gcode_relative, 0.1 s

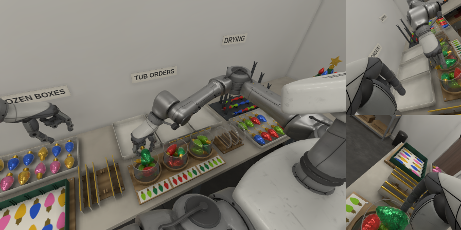R 460 231 151, 0 0 -100, 1 100 0, 20, tips 14 25 134, 17 75 135, 7 48 68, -11 47 60. L 521 482 313, 6 -16 -99, -36 92 -17, 28, tips 14 -21 134, 17 -81 136, 7 -47 80, -11 -44 71. Base. Camera 31 328 685, 69 -37 -62, -46 -89 2

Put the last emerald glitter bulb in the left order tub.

T1 G91 G1 X0.0 Y3.0 Z-9.4 A2.6 B0.3 C-0.1 S5.0
T1 M100 (thumb) -1.1 -0.1 -0.7
T2 G91 G1 X0.4 Y-0.5 Z0.1
